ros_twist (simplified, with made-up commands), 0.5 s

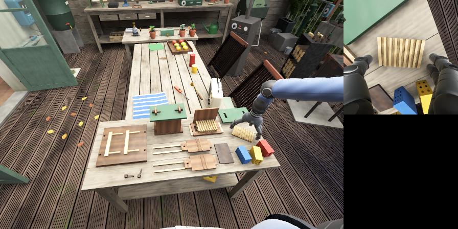R 676 -566 49, 4 -3 -100, -57 -82 0, 146, tips 0 -85 177, 15 84 178, -15 83 178. Base. Camera 134 -18 863, 68 -7 -73, -11 -99 -1

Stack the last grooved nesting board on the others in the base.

twist: {linear: {x: 0.002, y: 0.000, z: -0.041}, angular: {x: 0.00, y: 0.00, z: 0.00}}
gripper: {position: 0.146}
thumb: {thumb_x: 0.000, thumb_y: 0.000, thumb_z: 0.000}
index: {index_x: 0.000, index_y: 0.000, index_z: 0.000}
middle: {middle_x: 0.000, middle_y: 0.000, middle_z: 0.000}
cmd_vel: {linear: {x: 0.000, y: 0.000}, angular: {z: 0.000}}
